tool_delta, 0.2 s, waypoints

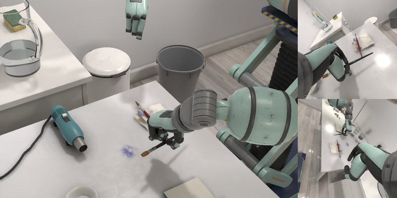R 1 613 1036, 1 100 0, -4 0 -100, 9, tips 18 30 107, 18 64 108, 7 44 74, -10 41 66. L 74 730 703, -1 100 -1, 73 0 -68, 0, tips 18 -36 106, 19 -54 108, 7 -45 63, -10 -42 56. Camera 786, 3 64 77, 100 -5 0

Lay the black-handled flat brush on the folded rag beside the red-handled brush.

R501500500500500500501t500500500i500500500m500500500r500500500 L515486496503500476501t500497498i501504498m500500500r500501500
